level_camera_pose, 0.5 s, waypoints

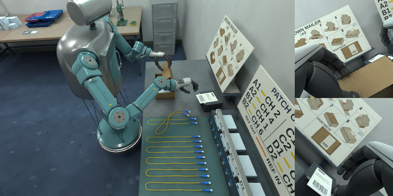R 214 660 660, 56 83 8, 82 -56 12, 22, tips 15 29 124, 21 65 125, 4 65 126. L 78 628 857, 44 82 -35, -88 48 1, 38, tips 15 -18 125, 21 -70 125, 4 -72 124. Base. Camera 1621, -5 73 68, 100 7 0
R554665415556583508582444512022t500500500i500500500m500500500 L519657464544582465412548501038t500500500i500500500m500500500 B500500500

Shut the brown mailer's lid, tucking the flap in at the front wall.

R554665415555583508582444512022i500501500 L516669465523591466403525502004t501477495i500512497m500508499
